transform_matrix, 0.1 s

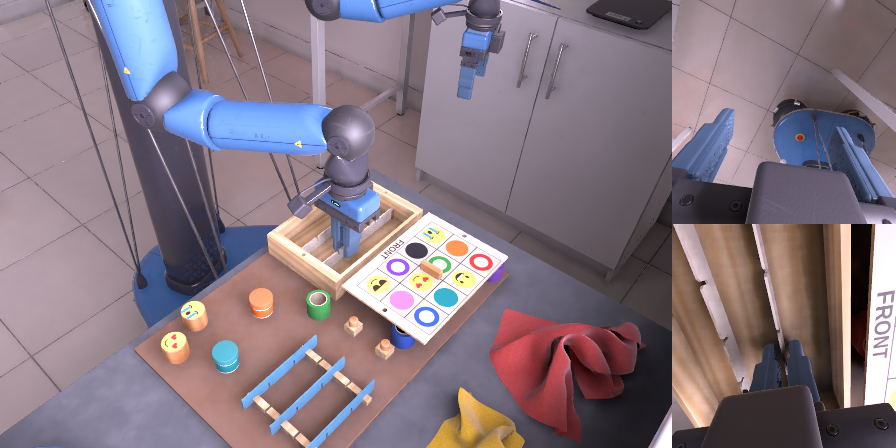R 422 -200 797, 0 0 -100, 96 -28 0, 12. L 481 300 855, 0 0 -100, 0 -100 0, 94. Base. Camera 702 -821 1490, -31 65 -69, 90 43 0
right matrix: 0.283 0.959 -0.002 0.422 0.959 -0.283 0.003 -0.200 0.002 -0.003 -1.000 0.797; gripper: 0.012
left matrix: 1.000 0.000 0.000 0.481 0.000 -1.000 0.000 0.300 0.000 0.000 -1.000 0.855; gripper: 0.094
base: 0.000 0.000 0.000

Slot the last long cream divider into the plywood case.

right matrix: 0.283 0.959 -0.002 0.422 0.959 -0.283 0.003 -0.200 0.002 -0.003 -1.000 0.796; gripper: 0.017
